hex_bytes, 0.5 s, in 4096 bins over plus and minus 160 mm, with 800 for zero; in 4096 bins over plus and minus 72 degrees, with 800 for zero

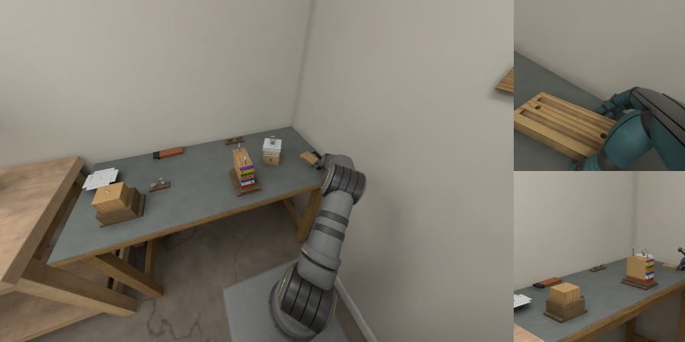R 328 614 702, -32 82 48, 83 0 56, 72, tips 12 -3 104, 18 82 105, 4 81 105. Base. Camera 631, 0 69 72, 100 0 0

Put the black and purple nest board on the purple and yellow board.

80080080080080080081E8028788027FF79580180273D7FD800800800
